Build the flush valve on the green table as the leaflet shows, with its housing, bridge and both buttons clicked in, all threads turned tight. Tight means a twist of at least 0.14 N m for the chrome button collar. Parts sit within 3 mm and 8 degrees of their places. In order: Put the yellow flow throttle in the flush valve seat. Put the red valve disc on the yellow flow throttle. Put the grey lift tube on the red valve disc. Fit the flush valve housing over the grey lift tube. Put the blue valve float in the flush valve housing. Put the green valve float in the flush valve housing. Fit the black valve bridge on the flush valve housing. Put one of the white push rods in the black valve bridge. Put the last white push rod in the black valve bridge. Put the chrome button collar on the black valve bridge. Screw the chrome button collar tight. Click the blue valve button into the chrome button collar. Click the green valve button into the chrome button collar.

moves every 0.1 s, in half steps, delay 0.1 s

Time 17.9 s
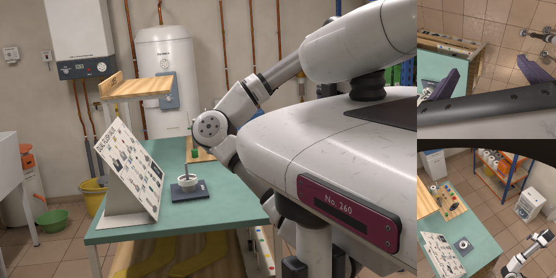C517 R577573486505599515546511412110e499565468

hold
R500496500
R500488500e500488500
R500476500e500474500
R500462500e500462500
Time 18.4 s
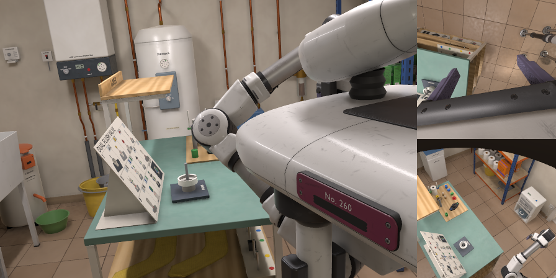C517 R577571487505599515546511412110e499564468

R500452500e503456499
R500450500e503454499
R501452498e503454499
R500454500e500456500
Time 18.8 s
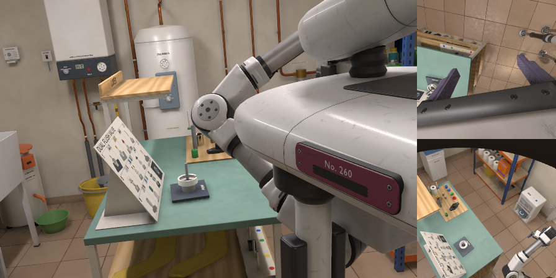C517 R577562487505599515546511412110e499556468

R500456500e500456500
R500458500e500456500
R500460500e500458500
R500458500e500458500
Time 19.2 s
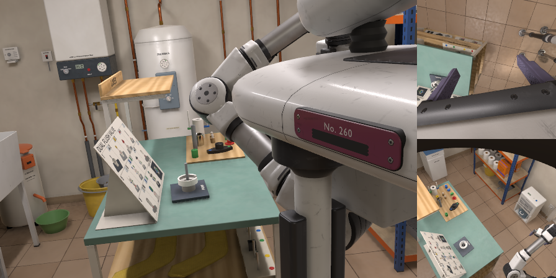C517 R577552486505599515546511412110e500547468

R500458500e500458500
R500456500e500456500
R500458500e500458500
R500460500e500460500
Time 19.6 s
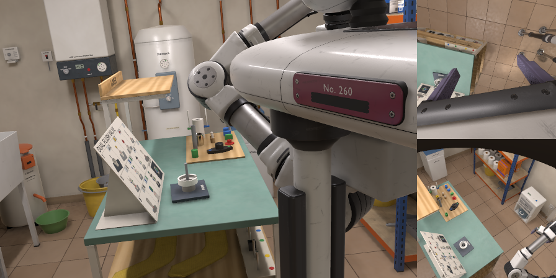C517 R577543486505599515546511412110e500538468

R500462500e500460500
R500460500e500458500
R500460500e500458500
R500462500e499460502
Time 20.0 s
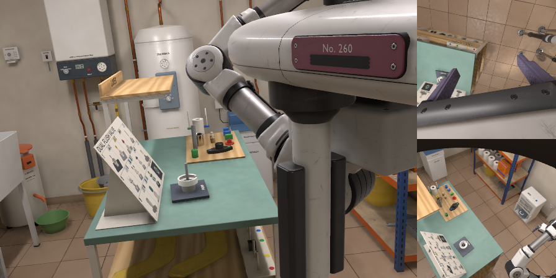C517 R577535486505599515546511412110e499529468

R500472500e496466503
R500484500e496478503
hold
hold
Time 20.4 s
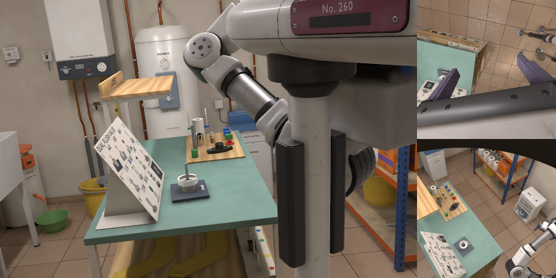C517 R577530486505599515546511412110e499522468

hold
hold
hold
B501498501
B503495502
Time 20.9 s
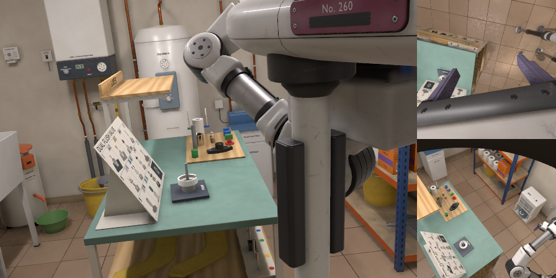C517 R577530486505599515546511412110e499522468

B504492504
B506488506
B508484508
B511481509
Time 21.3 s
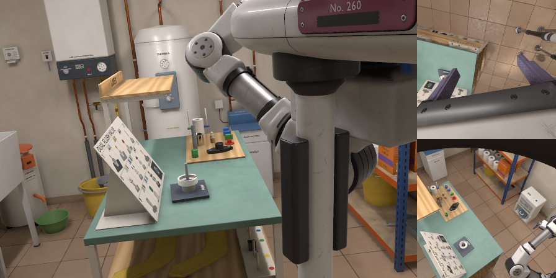C517 R578530490505599515547511412110e500522470

B512478510
B514474512
B515471513
B517469515
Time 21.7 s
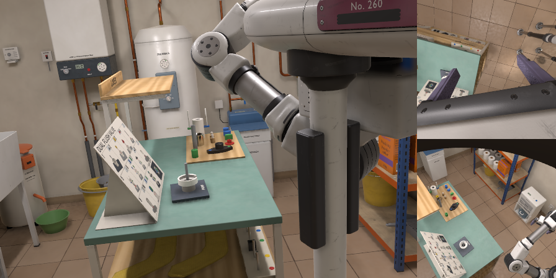C517 R581530498504599515550511414110e503522476

B518467516
B520464517
B521462518
B522460519
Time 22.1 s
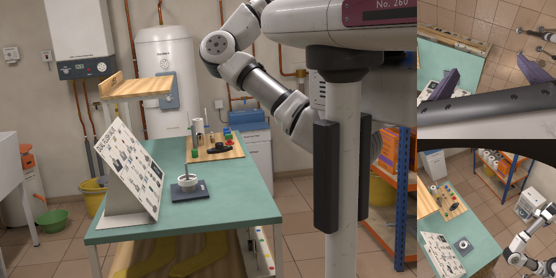C517 R584530511504599515554511416110e507522485

B523458520
B524456521
B524455522
B525454522
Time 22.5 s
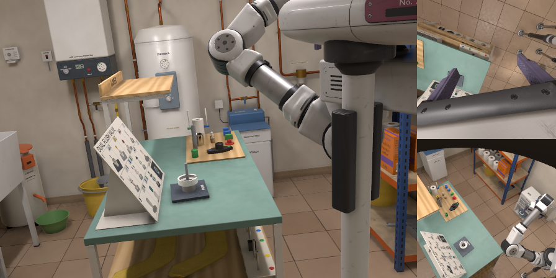C517 R587530528503599515558511420110e511522497

B525454522
B526454522
B526453522
B526453522
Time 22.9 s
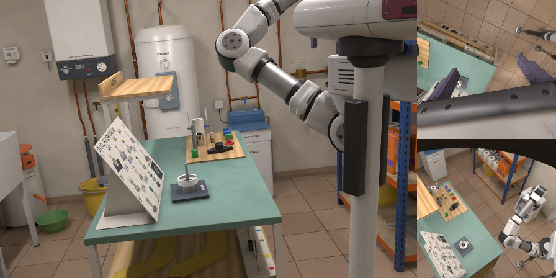C517 R589530546502599515563511423110e516522509

B525454522
B525455522
B524456521
B523457520
